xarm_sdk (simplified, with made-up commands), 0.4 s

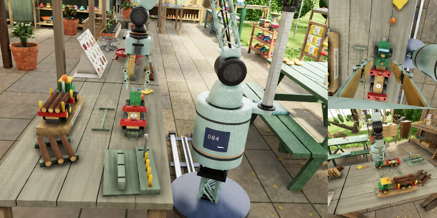R 170 -436 164, 1 -1 -100, -36 93 -1, 74. Base. Camera 1509 122 667, -88 -26 -40, -32 95 7
arm.set_servo_cartesian([169.9, -435.9, 163.7, -179.5, 0.3, -158.9])
arm.set_gripper_position(357)
base.move(0.0, 0.0, 0.0)

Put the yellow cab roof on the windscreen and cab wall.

arm.set_servo_cartesian([92.8, -450.9, 165.7, -180.0, 0.0, -166.8])
base.move(0.0, 0.1, 0.0)
